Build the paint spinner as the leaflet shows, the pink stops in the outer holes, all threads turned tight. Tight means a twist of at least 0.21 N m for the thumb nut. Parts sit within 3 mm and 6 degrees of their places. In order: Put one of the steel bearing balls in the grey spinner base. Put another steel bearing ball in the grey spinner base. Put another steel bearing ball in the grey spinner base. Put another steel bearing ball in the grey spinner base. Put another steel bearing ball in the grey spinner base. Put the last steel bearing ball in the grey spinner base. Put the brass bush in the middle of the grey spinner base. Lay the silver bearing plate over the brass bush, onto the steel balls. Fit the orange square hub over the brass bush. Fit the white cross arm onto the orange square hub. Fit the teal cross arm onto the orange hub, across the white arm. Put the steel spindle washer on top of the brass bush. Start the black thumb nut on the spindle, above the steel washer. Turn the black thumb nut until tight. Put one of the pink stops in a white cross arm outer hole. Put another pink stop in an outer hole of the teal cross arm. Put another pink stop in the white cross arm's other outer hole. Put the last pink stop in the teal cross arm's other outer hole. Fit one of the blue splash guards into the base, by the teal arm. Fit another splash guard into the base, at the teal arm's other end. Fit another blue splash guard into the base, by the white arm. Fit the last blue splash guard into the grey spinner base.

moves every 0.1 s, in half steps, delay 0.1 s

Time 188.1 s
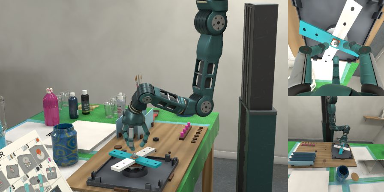C515 R488651630500600499575500434044t500470652i527515653m474515653e558615645

R500460500e500458500
R500460500e500458500
R500460500e500458500
R500460500e501458502
R500466500e503458501
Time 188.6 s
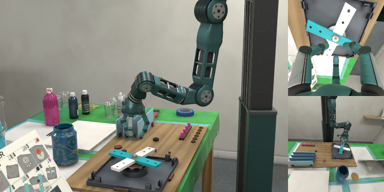C515 R488640630500600499575500434044t500470652i527515653m474515653e558604645

R500480500e504468502
hold
hold
R500500500
hold
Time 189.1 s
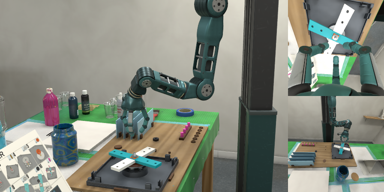C515 R488637630500600499575500434044t500470652i527515653m474515653e559597645

hold
B496500500
B483500500
B467500500
B457500499
B458500499
